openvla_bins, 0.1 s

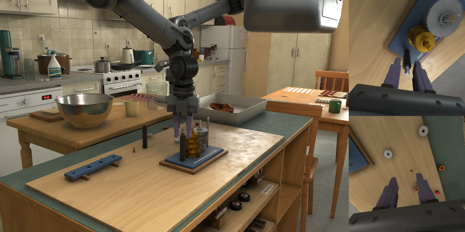R 12 -67 1287, -1 97 25, -66 -19 73, 40. L 27 55 1004, -1 97 24, 98 5 -17, 28. Base. Camera 425, 1 -97 -25

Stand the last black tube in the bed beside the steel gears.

117 135 117 128 123 127 109 120 120 123 128 131 129 168 128 128 128
